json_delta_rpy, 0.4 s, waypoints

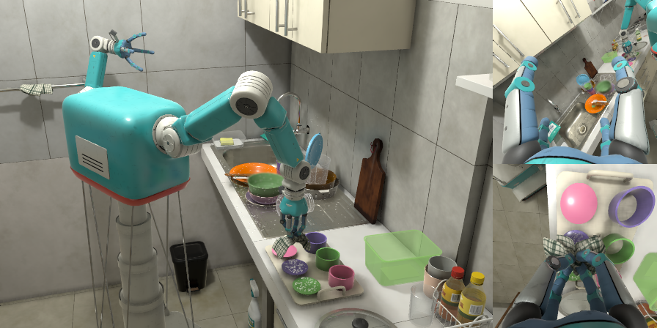R 199 -571 135, 0 1 -100, 31 -95 -1, 2, tips 0 -7 124, 12 0 124, 0 9 124, -11 0 123. L 362 382 549, 34 -94 -7, -92 -35 20, 126, tips 0 73 123, 73 0 123, 0 -73 123, -73 0 123. Base. Camera -841 -1371 921, 66 64 -39, 69 -72 0

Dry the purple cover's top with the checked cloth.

{"right": {"position": {"x": -9.6, "y": -19.4, "z": -71.0}, "rotation": {"roll": -0.3, "pitch": -0.3, "yaw": 0.0}, "grip": 0.00, "thumb": {"thumb_x": 0.0, "thumb_y": 31.3, "thumb_z": -26.5}, "index": {"index_x": -40.5, "index_y": 0.0, "index_z": -38.3}, "middle": {"middle_x": 0.0, "middle_y": -39.2, "middle_z": -38.4}, "ring": {"ring_x": 38.4, "ring_y": 0.0, "ring_z": -36.4}}, "left": {"position": {"x": 0.4, "y": 0.3, "z": -0.1}}}
